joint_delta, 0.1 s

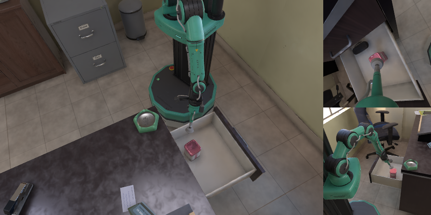R joints -57 48 36 72 -81 13 -1, 399 420 619, 38 18 -91, -61 -69 -39, 40. Torso joints 614. Camera 804 737 1670, -32 -43 -84, -71 70 -8

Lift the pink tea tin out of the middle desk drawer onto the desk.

R508643284563694489297500
